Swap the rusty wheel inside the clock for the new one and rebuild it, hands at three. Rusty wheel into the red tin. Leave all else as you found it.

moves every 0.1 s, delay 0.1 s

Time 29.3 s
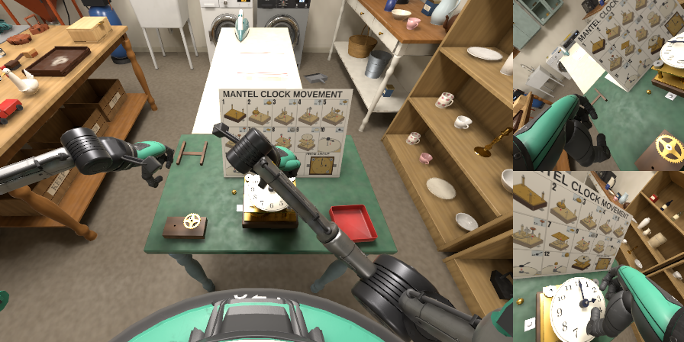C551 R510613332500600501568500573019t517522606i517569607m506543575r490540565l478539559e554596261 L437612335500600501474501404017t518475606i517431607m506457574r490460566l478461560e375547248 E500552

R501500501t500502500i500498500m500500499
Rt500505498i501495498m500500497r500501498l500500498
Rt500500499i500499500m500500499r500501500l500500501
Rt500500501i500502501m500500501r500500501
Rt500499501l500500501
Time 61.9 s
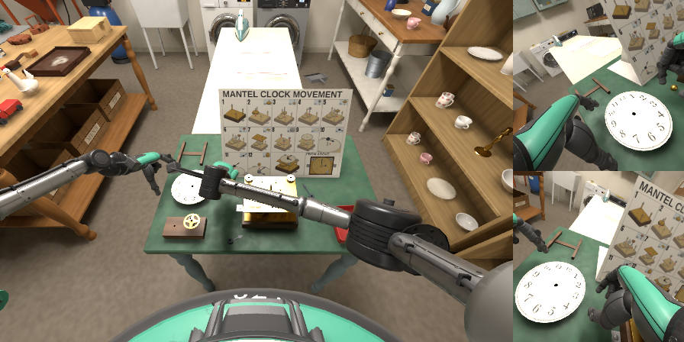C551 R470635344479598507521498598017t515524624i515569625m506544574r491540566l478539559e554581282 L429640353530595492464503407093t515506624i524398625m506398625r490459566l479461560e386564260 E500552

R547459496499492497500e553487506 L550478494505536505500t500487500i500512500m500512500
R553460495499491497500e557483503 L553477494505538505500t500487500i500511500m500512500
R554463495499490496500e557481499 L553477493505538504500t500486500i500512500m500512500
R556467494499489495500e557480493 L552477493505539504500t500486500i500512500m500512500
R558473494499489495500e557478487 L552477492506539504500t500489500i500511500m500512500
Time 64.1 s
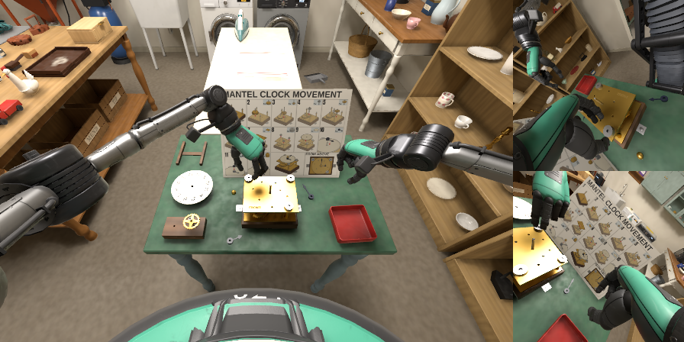C551 R559612334500600500466499594017t515524624i515569625m506544574r491540566l478539559e623544250 L494620344500600499413501550034t515478624i524429625m506429625r490460566l479460560e425563293 E500552

L500509500
L501517500
L502520500
L501515500
L500509500
hold
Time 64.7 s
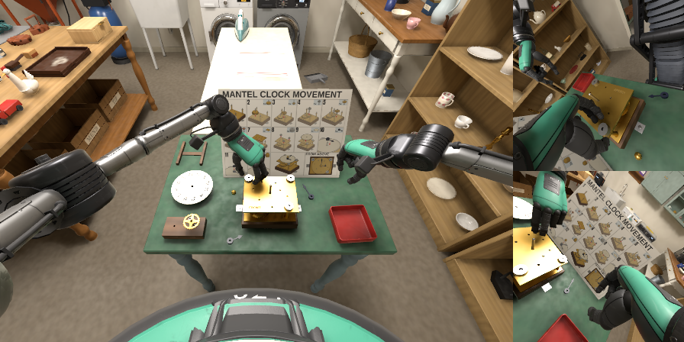C551 R559612334500600500466499594017t515524624i515569625m506544574r491540566l478539559e623544250 L494627343500600499413501550034t515478624i524429625m506429625r490460566l479460560e428566292 E500552

L500500500
Lt500498500i500503500m500502500
Lt500495500i500505500m500504500
Li500505500m500504500
Lt500496500i500505500m500505500
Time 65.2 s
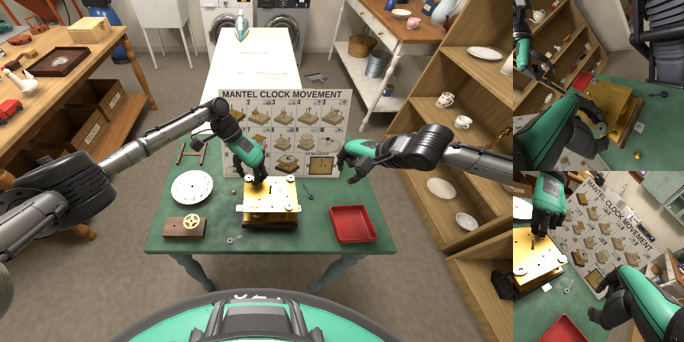C551 R559612334500600500466499594017t515524624i515569625m506544574r491540566l478539559e623544250 L494628344500600499413501550026t515473624i524434625m506432625r490460566l479460560e428566292 E500552

Lt500496500i500505500m500505500
Lt500496500i500505500
Lt500501500i500505500m500505500
Li500501500m500505500
Lt500499500i500502500m501500500
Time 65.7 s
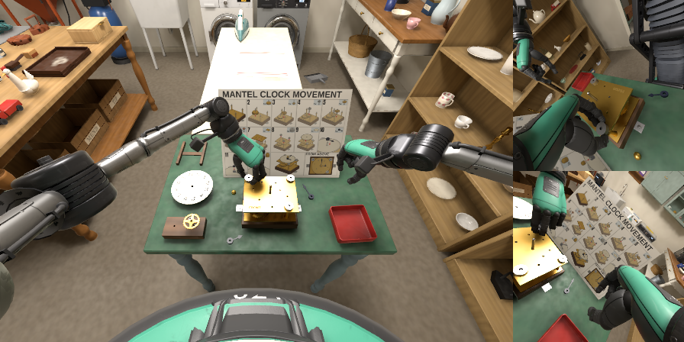C551 R559612334500600500466499594017t515524624i515569625m506544574r491540566l478539559e623544250 L494627344500600499413501550021t515474624i524437626m506438626r490460566l479460560e428566292 E500552

Lt501492499i499504499m500501499r500500499l500500499
Lt501487497i499507498m500503498r500500497l500500497
Li499506498m499505498l501500497
Li499508498m499506498r500500497
Lr500500497l501499498
Lt501489497l501500498
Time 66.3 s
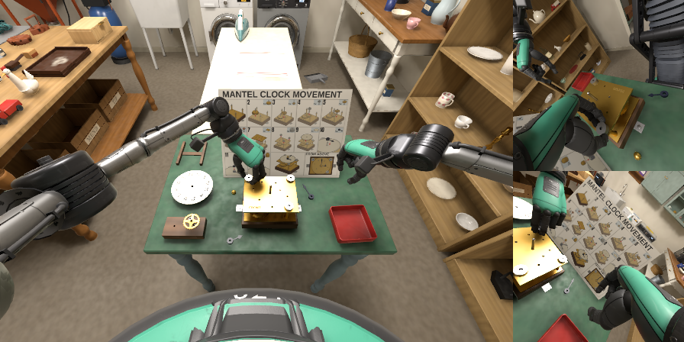C551 R559612334500600500466499594017t515524624i515569625m506544574r491540566l478539559e623544250 L494627344500600499413501550018t515471624i524438626m506438625r490460563l479460557e428566292 E500552

Lt501488497r500500497l500500498
Lr500500497l500500498
Lt501487497i499508497l500500498
L500500500501489500500r500499497l500499498
L500500500501470501500l500499498e469505487
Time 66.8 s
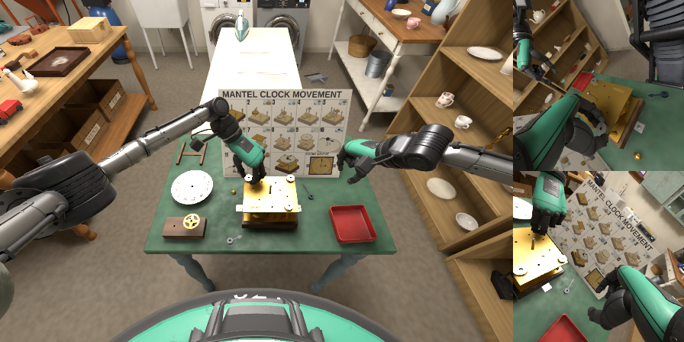C551 R559612334500600500466499594017t515524624i515569625m506544574r491540566l478539559e623544250 L494628344500600500411500546018t515472624i525439626m506439625r490460558l479460553e426566292 E500552

L499500500501454500500t501486496
L499500500500448499500t502486496r499499499l500499499
L500500500500447499500t505485496i498508498m500505498l500499499
L500500500500448500500m500506497r500498499e478511477
L501500500501449500500i497509497
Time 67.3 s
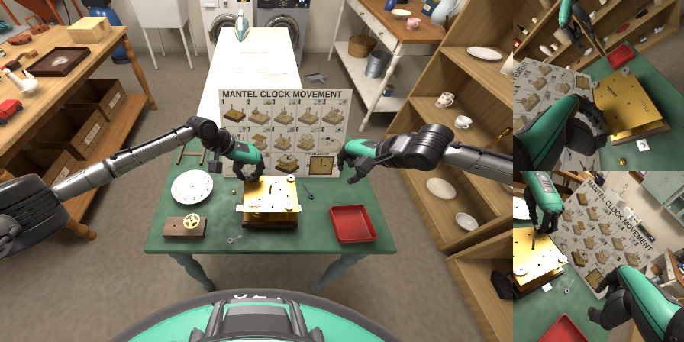C551 R560612334500600500466499594017t515524624i515569625m506544574r491540566l478539559e624544250 L494627344500600499407499463017t513470624i525439626m506439625r490459556l478458551e409570281 E500552

L501500500501449500500r500498499
L501500499501449500500
L500500500501448500500
L501500500501447500500
L501500500500446501500
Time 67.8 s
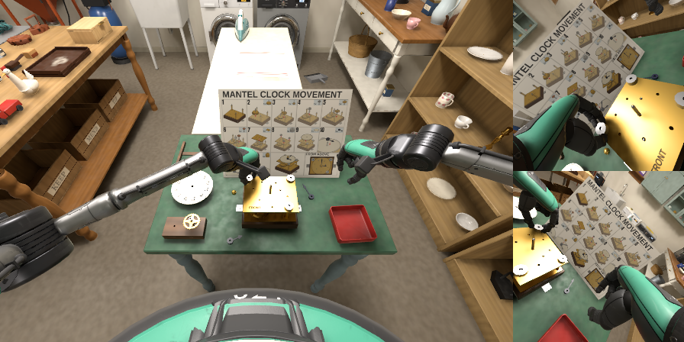C551 R560612334500600500466500594017t515524624i515569625m506544574r491540566l478539559e624544250 L494628344501600500471500404017t513471624i524439626m505439624r490457556l478458551e414581274 E500552

L501500500500446501500
L501500500500446501500
L501500500500446501500e551508508
L501499500500446501500
L501499500500454502500t503491498i499505498m500503499
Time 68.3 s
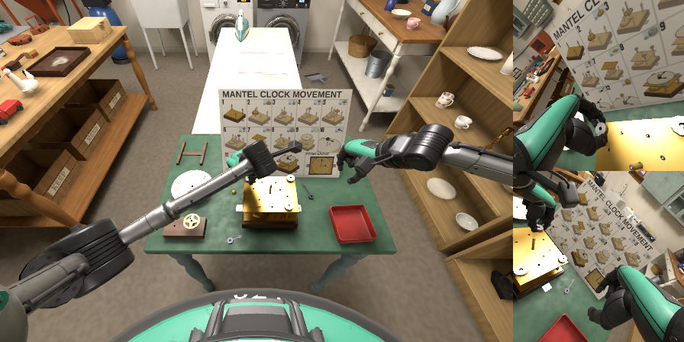C551 R559612334500600500466499594017t515524624i515569625m506544574r491540566l478539559e624544250 L494627344502600500559499420017t513471624i524439625m505439624r490457556l478458551e437587275 E500552

L501499499499472501500t501498500i500501500m500501500
L501500499499498501500t500501500i500499500m500499500
L500500500499528501500t501502500i500499500m500499500e471498500
L500500500499550501500t501502500i500498500m500498500
L499500499499559501500t501503500i500497500
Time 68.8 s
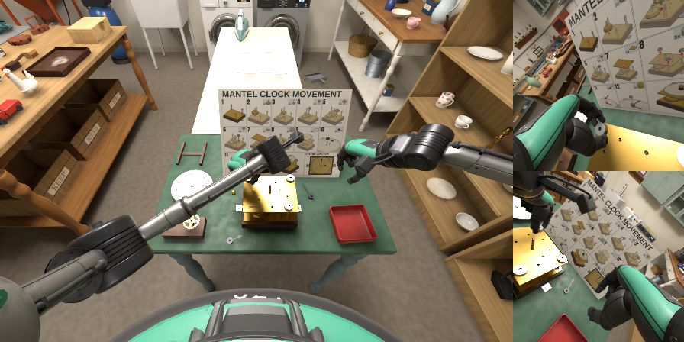C551 R559612334500600500466499594017t515524624i515569625m506544574r491540566l478539559e623544250 L494627344500600500550500413022t514473625i524437626m505436625r490457556l478458551e434587276 E500552

L499501499499561500500t500505500i500493500m500495500r500502502l500501502e442486496
L500500499499562500500t501503500r500501504l501502503
L500500500499561500500t501501500m501496500r500502507l501502506
L499500500499558499500i500499500r500501506l500501503
L498500501499556499500r500500504
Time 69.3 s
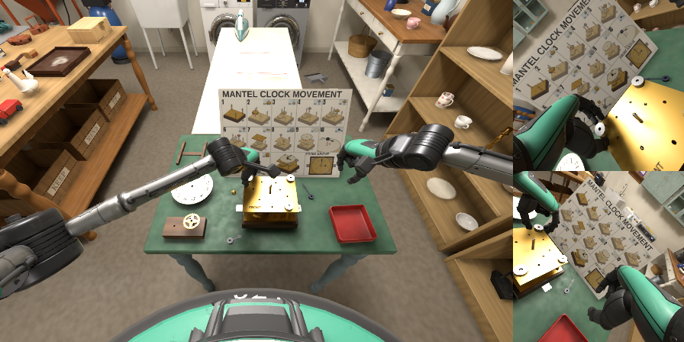C551 R559612334500600500466499594017t515524624i515569625m506544574r491540566l478539559e624544250 L494628344499600500449499414031t515476624i524429626m506431625r490459562l479460556e411577276 E500552

L499500500499553499500r500500502l500500502
L501500499499551499500i500505499r500500502e497476519
L502500496498550499500i501508498
L502500494498551499500i502510498r500500502l500500502
L503500490497554499500t500496500i504508499m500504500r500501501l501501502
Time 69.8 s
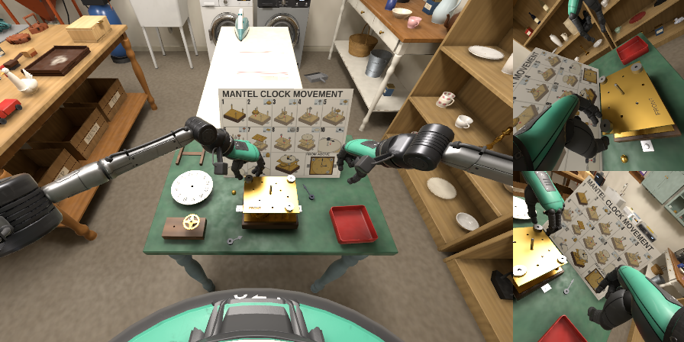C551 R559612334500600500466500594017t515524624i515569625m506544574r491540566l478539559e624544248 L493627346499600502402499483035t515476624i519422626m506431625r490459565l478460558e411567283 E500552

L504500487497559500500t500495500i505505499m500505500
L503499484497556500500i506504500
L502499480496538500500t500496500m501505500
Lt500496500i502503500m500504500
Lt500501500i500505500m500505500
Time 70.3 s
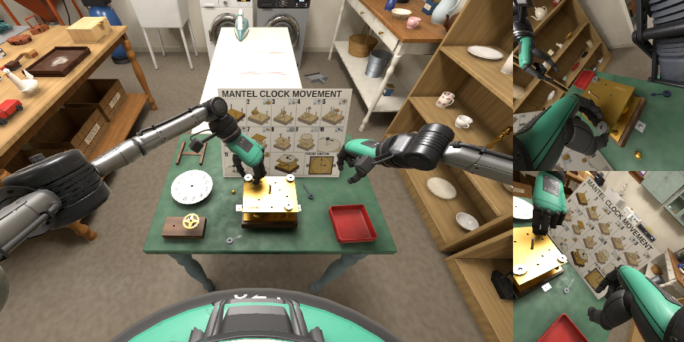C551 R559611335500600501466499594017t515524624i515569625m506544574r491540566l478539559e623544251 L494627344501600501413500549024t513473625i524429625m506437626r490460566l479461560e427565294 E500552

L500501502499494501500i500506500m500500499
L500502502499473501500i500505500m500499499
L499501500500453500500i500505500e457507479
L498500497500445500500i500505500
L499500497501446499500t501496499i500501500m500501500
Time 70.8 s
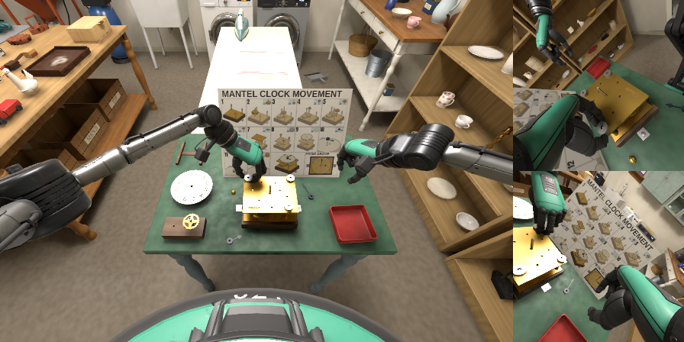C551 R559611334500600501466499594017t515524624i515569625m506544574r491540566l478539559e624544250 L494627344499600499401499490021t515472625i524436626m506436625r490460566l479461560e414567287 E500552

L500500499501448499500t501491498i499503499m500504499r500499498l500499498e476508479
L500500501501450499500t501486496i499505498m500506498r500500497l500500497
L501500501500450500500t501487496m500507497
L501500501501448500500t501487496i499506498m500508497r500500497l501500497
L501500501501445500500r500500497
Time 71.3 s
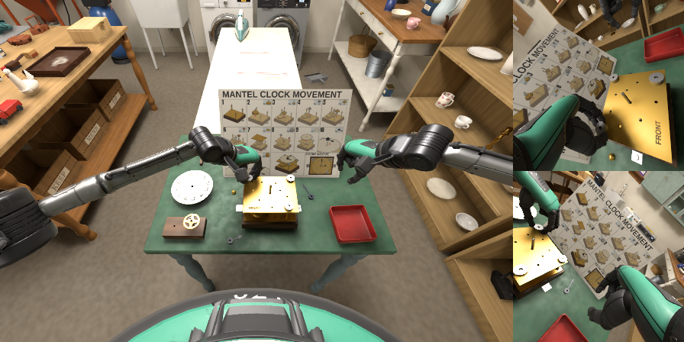C551 R559612334500600500466499594017t515524624i515569625m506544574r491540566l478539559e624544250 L494628343500600499446499416017t515470624i524438625m507437625r490460562l479461556e408573278 E500552

L501499501501441500500m499507498l501499498
L500499501501439500500r500500497l500500498
L500499502501439501500e551522502
L500499501500439501500r500499497l500500498
L500499501500438501500
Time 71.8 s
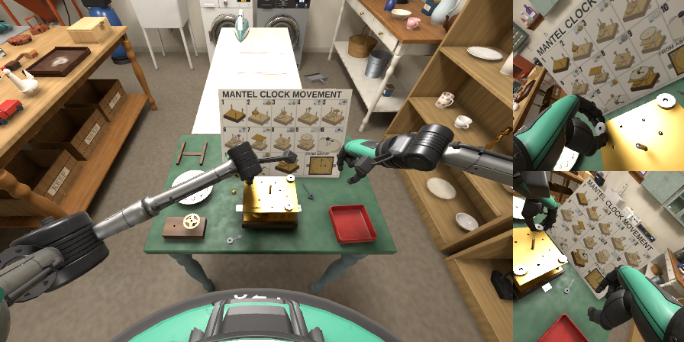C551 R559612334500600500466499594017t515524624i515569625m506544574r491540566l478539559e623544250 L494628344501600500535499407017t514470624i523438625m506438625r491460559l479461553e428585276 E500552

L500499500500445501500t501491498i500502500m500504499r500500499e557502507
L500499500500466502500t500498500i500501500m500501500r500501501l500500501
L500499500500493502500t500501500i500499500m500499500
L500500500499525501500t501501500i500498500
L500500500499548500500t501502500i500497500m500498500
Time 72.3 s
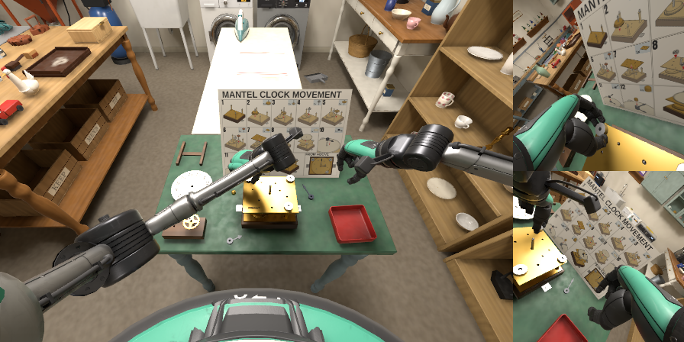C551 R559612334500600500466499594017t515524624i515569625m506544574r491540566l478539559e623544250 L494628344500600500567500426021t514472624i524437625m506436625r491460559l479460554e439586277 E500552

L499500499499559500500t501502500i500497500m500498500e440492496
L499501499499561500500t500503500i500497500m500497500
L499500499499562500500
L500500499499561500500t500501500i500498500m500497500r500500502l500500502e454475500
L500500499500559499500
